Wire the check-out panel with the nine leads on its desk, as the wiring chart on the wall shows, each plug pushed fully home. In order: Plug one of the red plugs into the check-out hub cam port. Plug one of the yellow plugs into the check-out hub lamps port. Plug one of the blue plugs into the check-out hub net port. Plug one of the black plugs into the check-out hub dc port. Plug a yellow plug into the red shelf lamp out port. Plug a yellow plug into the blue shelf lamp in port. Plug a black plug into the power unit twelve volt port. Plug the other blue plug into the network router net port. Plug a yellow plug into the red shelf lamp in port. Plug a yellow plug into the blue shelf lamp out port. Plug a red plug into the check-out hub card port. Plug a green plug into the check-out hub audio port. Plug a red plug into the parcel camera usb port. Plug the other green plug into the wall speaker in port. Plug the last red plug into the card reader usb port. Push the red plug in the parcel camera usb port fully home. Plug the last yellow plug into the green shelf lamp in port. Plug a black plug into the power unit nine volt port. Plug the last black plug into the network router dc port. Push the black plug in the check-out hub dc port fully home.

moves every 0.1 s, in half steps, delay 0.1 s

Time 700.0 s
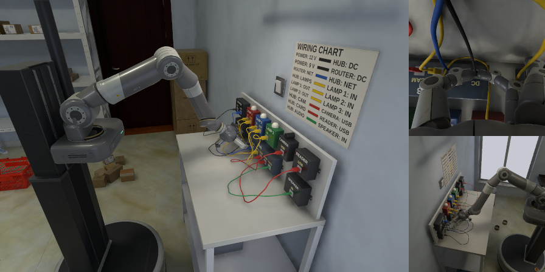C526 R558656535578561515481501598004t500483658i530606671m500511660r470614666e466535480

R512500503
R506502501t500513493i500497502m500480488r500497502
R500502502i500497502m500479487
hold
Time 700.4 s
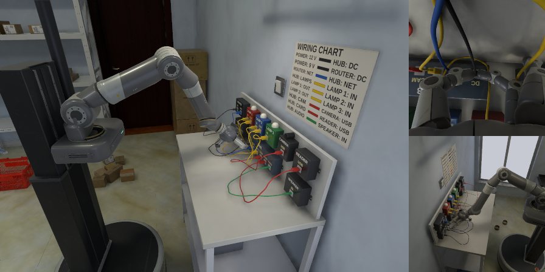C526 R558656535578561515481501598004t500483658i530603672m500511660r470614666e466534480

Rt500514492i500497501m500478486r500495503
R502502500t500515491m500477485r500494504
Ri500497501m500476484r500493505
Rt500516491r500494504
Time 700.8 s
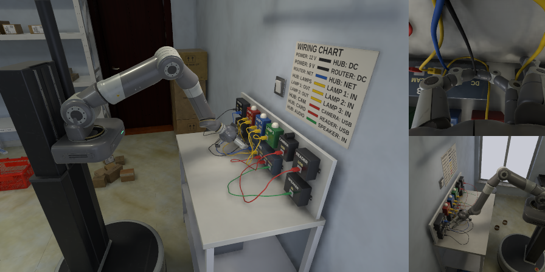C526 R558656535578561515480501598004t500483658i530599674m500510661r470613667e466534480

Rt500511494i500506497m500484489r500499501
Rt500501497i500516491m500499495r500506495
Rt500494500i500521487m500510499
R500502502t500492500i500518487m500512500r500511490
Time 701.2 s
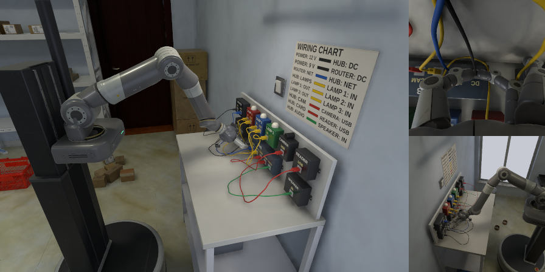C526 R558656535578561515480501598005t500483658i530608669m500511659r470613666e466534479

Rt500491501i500513490m500512502r500513489
Rt500492501m500508501
Rr500509491
Rt500495501m500501500r500505495
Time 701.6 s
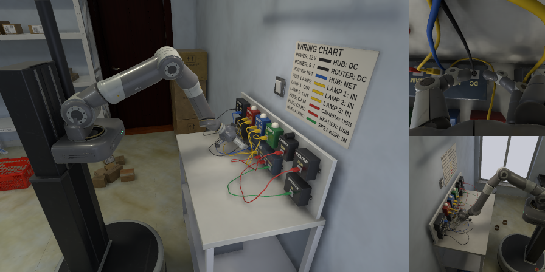C526 R558656536578561515480501598023t500477657i530625657m500524660r470623659e466534480

Rm500498500r500503497
R501500494t500496502r500502498
R495492493m500498500
R491482491500500502500r500503497
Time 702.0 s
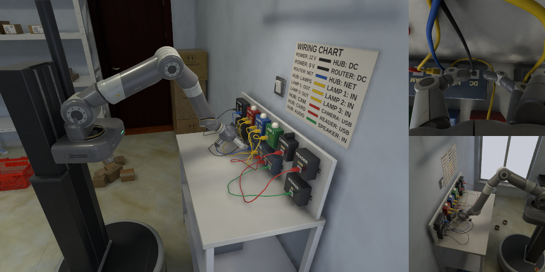C526 R557656536578561514481502598024t500475657i530625657m500522660r470622659e466534481

R489476493501498508500r500504496
R485474496500496514500t500501500r500505495
R485472496500494520500t500503500
R485472494499494524500t500503499r500503497e469452508
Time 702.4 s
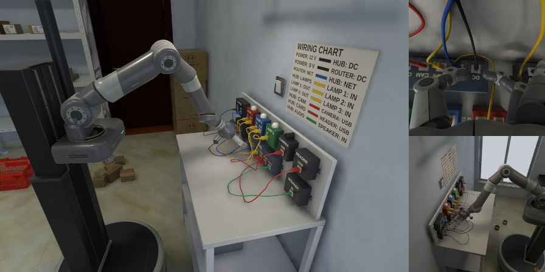C526 R555651534573567516479500598025t500473659i530625657m500522660r470622659e463528478

R487478494499496522500e467458526
R490482499500496516500e470468532
R489494495500498516500t500501500r500503497e468476550
R491494493500498516500e459478574
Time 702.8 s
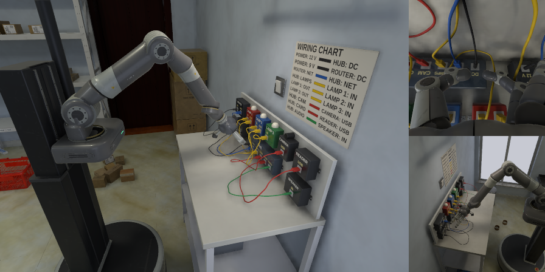C526 R552647533562576518475497597023t500475658i530625657m500522660r470621660e457520482

R496486502501496510500e454486586
R498486504503496508500
R494488499501498510500
R491486495497500510500
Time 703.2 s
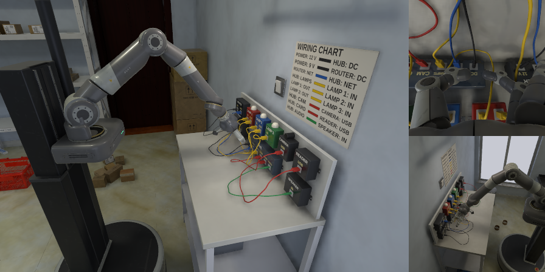C526 R551644534555581521473494596023t500476658i530625657m500522660r470621660e448517498

R491488495497500508500r500503497
R495494495499500506500e484508530
Re490506519
R500500500498500502500r500503497
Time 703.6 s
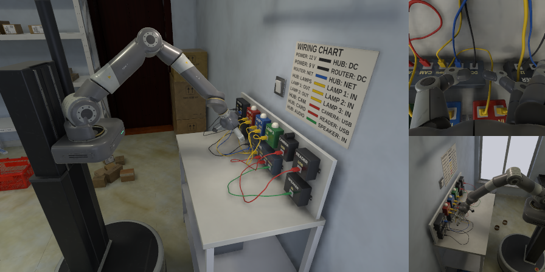C526 R549642533550584521473493596023t500476658i530625657m500522660r470620661e441518510

hold
Rr500503497
R500500498r500503497
Rr500503497
R494496499500500498500r500503497
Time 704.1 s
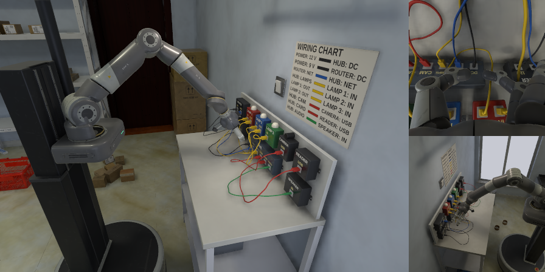C526 R549642533550584520473493596023t500476658i530625657m500522660r470618663e441519512

R487486495501502494500r500503497
R479472494501504492500
R471460493501504488500r500505496
R471448497501504488500r500506495
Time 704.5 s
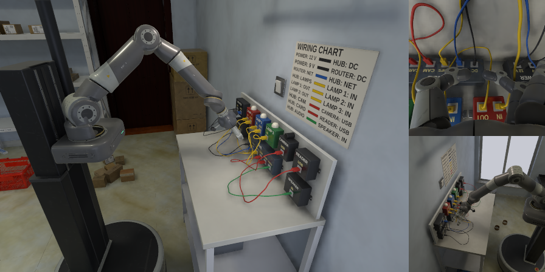C526 R547639532553582519474494596023t500476658i530625657m500522660r470615665e438514509

R479438492499504492500
R488436499500502496500r500505496e446472523
R499436506r500505496e444486539
R511440505r500505496e451500548
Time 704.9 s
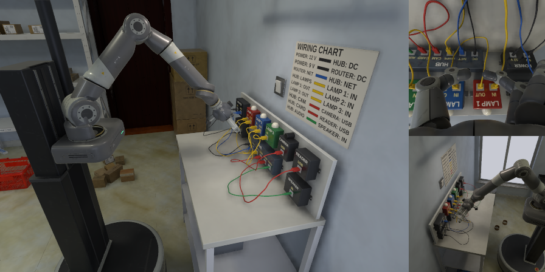C526 R542626532559578518476496597023t500476658i530625657m500522660r470619662e430504504

R519450510498502502500r500503497e467510546
R522464511e482514536
R517478508498502502500e491514525
R511486505r500501499
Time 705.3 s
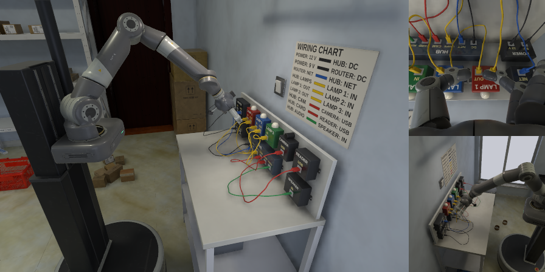C526 R545615533559579518477496597023t500476658i530625657m500522660r470623658e423505513

R506492501500502500500
R504498500
hold
hold
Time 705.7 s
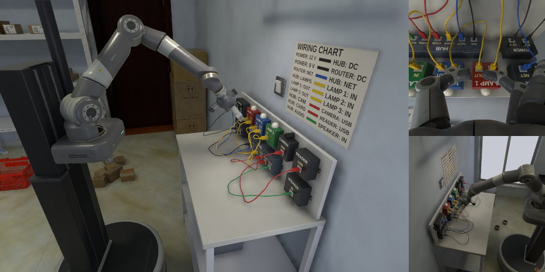C526 R547613534558580517478496597023t500476658i530625657m500522660r470624657e423507515

hold
R488498497t500492500m500508500
R471494493t500487501m500514501
R452488486
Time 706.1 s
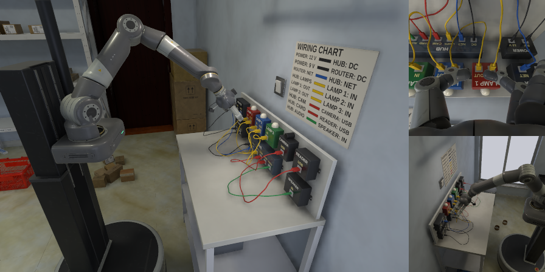C526 R545613534558580517478496597029t500473658i530625657m500525660r470624657e422506515

R439480479500500498500t500492501
R434464468500500496500
R435450460497500494500
R440442453497500494500
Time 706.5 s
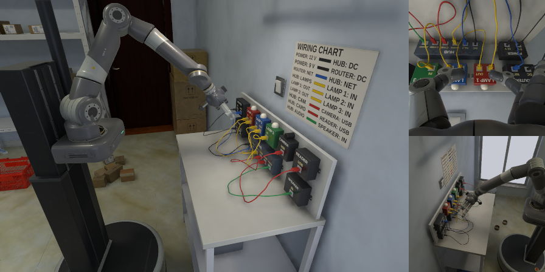C526 R532606528560578517478497597049t500463659i530625657m500535661r470624657e412497508

R446444454497500492500
R457452461497502494500
R468462468498502496500
R479474480
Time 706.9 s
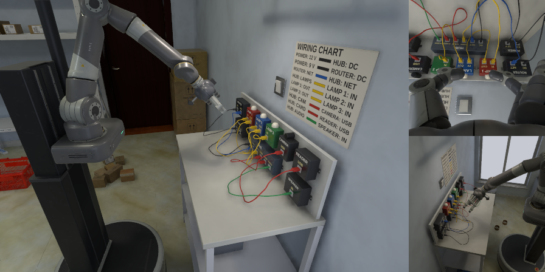C526 R521594519564575516477499597050t500462659i530625657m500535661r470624657e398487497

R488484487500502498500
R495492491
R498494496
hold
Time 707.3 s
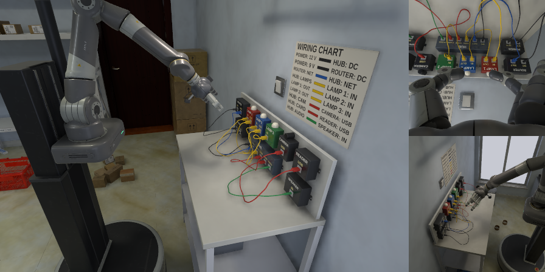C526 R518591516565574515478499598050t500462659i530625657m500535661r470624657e392485494

R500500500
hold
hold
hold
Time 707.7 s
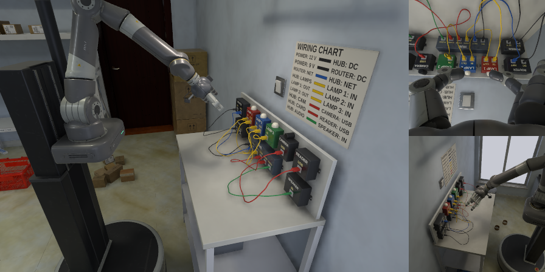C526 R518591516565574515478500598050t500462659i530625657m500535661r470624657e392485494

hold
hold
hold
hold
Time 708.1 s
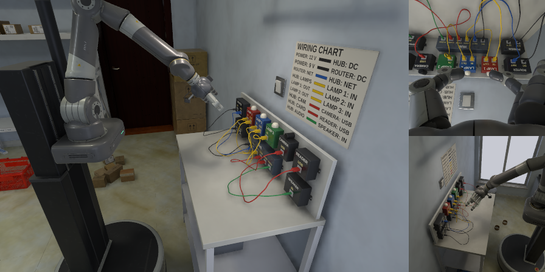C526 R518591516565574515478500598050t500462659i530625657m500535661r470624657e392485495

hold
hold
hold
hold
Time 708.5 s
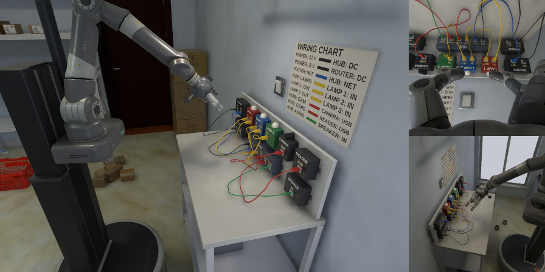C526 R518591516565574515478500598050t500462659i530625657m500535661r470624657e392485495

done
